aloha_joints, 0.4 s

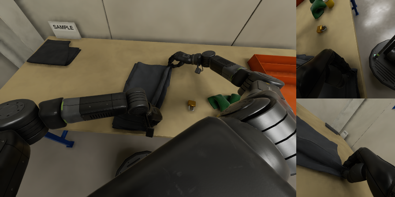R joints 18 65 -27 62 150 -47 -96, 498 -493 32, 44 30 -85, 70 48 53, 0, tips 16 40 124, 18 56 127, 3 51 125, -13 55 123, -29 55 110. L joints 75 -5 -101 100 69 -65 7, 232 -156 28, 7 30 -95, 20 93 31, 1, tips 16 -35 122, 22 -49 125, 5 -51 125, -13 -53 122, -29 -55 110. Torso joints 304. Base. Head -32 56. Camera 67 -41 581, 45 -29 -84, -53 -85 1
[1.310, -0.092, -1.770, 1.747, 1.208, -1.126, 0.119, 0.01, 0.016, -0.035, 0.122, 0.022, -0.049, 0.125, 0.005, -0.051, 0.125, -0.013, -0.053, 0.122, -0.029, -0.055, 0.110, 0.321, 1.129, -0.475, 1.079, 2.623, -0.812, -1.683, 0.00, 0.016, 0.040, 0.124, 0.018, 0.056, 0.127, 0.003, 0.051, 0.125, -0.013, 0.055, 0.123, -0.029, 0.055, 0.110, 0.304, 0.000, 0.000, 0.000, -0.557, 0.975]

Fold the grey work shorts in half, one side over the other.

[1.309, -0.089, -1.770, 1.750, 1.208, -1.126, 0.122, 0.37, 0.015, -0.021, 0.124, 0.020, -0.071, 0.125, 0.004, -0.073, 0.125, -0.012, -0.072, 0.121, -0.028, -0.074, 0.109, 0.321, 1.128, -0.476, 1.082, 2.619, -0.811, -1.679, 0.38, 0.015, 0.021, 0.124, 0.021, 0.072, 0.125, 0.004, 0.071, 0.125, -0.012, 0.072, 0.121, -0.027, 0.074, 0.109, 0.304, 0.000, 0.000, 0.000, -0.556, 0.975]
